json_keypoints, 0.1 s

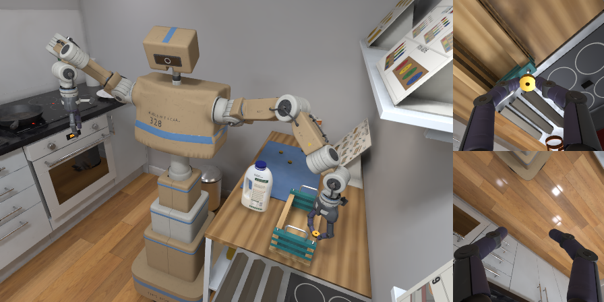R 294 -312 332, 1 0 -100, 80 61 0, 62, tips 0 -40 146, 0 39 147. L 294 692 164, -2 -1 -100, 69 72 -2, 17, tips 0 16 145, 0 -18 146. Base. Camera 1018 569 837, -83 -26 -50, -34 94 7
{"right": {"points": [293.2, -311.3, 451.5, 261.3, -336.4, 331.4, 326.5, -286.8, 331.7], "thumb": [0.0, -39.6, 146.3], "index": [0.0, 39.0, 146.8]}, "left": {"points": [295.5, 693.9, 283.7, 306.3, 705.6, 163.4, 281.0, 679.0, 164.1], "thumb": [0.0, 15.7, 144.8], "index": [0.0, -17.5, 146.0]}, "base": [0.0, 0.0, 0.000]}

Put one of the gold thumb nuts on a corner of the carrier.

{"right": {"points": [293.9, -310.6, 451.5, 262.0, -335.8, 331.4, 327.2, -286.1, 331.7], "thumb": [0.0, -39.5, 146.3], "index": [0.0, 38.7, 146.7]}, "left": {"points": [297.3, 694.8, 261.4, 301.2, 701.2, 141.1, 286.1, 685.6, 141.8], "thumb": [0.0, -15.8, 127.2], "index": [0.0, 28.7, 115.0]}}
